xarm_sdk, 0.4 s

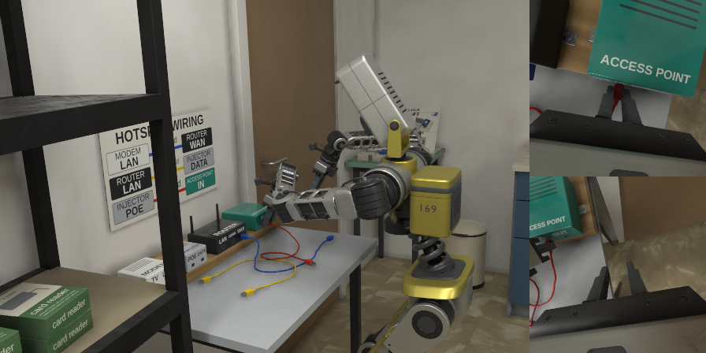R 447 -299 950, 46 0 -89, 0 -100 0, 31. L 552 -106 863, 42 0 -91, 0 -100 0, 15. Base. Camera -399 1509 1476, 49 -84 -23, -87 -50 -5
right.set_servo_cartesian([447.3, -299.4, 950.5, 179.9, -27.2, 0.1])
right.set_gripper_position(239)
left.set_servo_cartesian([551.7, -106.0, 863.3, -180.0, -24.6, 0.1])
left.set_gripper_position(115)
base.move(0.0, 0.0, 0.0)

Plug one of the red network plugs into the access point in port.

right.set_servo_cartesian([448.5, -299.4, 949.6, 179.9, -27.1, 0.1])
left.set_servo_cartesian([561.6, -105.6, 863.1, -179.8, -26.0, 0.0])
left.set_gripper_position(0)
base.move(0.2, 0.0, 0.0)
